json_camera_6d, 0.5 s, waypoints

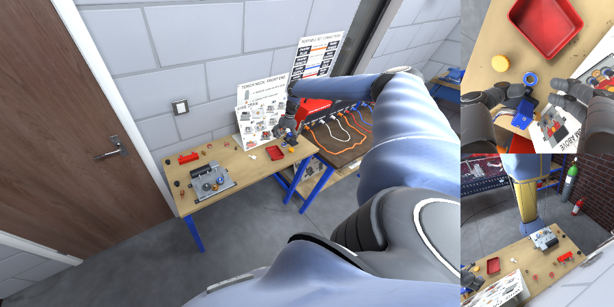R 363 -102 1146, 1 70 72, -85 -37 37, 40, tips 0 -32 159, 15 31 161, -15 30 160. Base. Camera 816, 0 -69 -72
{"arm": {"position": [0.363, -0.102, 1.146], "rotation": [-0.526, 0.614, -0.588, -0.850, -0.374, 0.370], "gripper": 0.040, "thumb": [0.000, -0.032, 0.159], "index": [0.015, 0.031, 0.161], "middle": [-0.015, 0.030, 0.160]}, "base": [0.000, 0.000, 0.000]}

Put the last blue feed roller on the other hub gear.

{"arm": {"position": [0.380, -0.062, 1.176], "rotation": [-0.526, 0.614, -0.588, -0.850, -0.374, 0.370], "gripper": 0.040, "thumb": [0.000, -0.032, 0.159], "index": [0.015, 0.031, 0.161], "middle": [-0.015, 0.030, 0.160]}, "base": [0.000, 0.000, 0.000]}
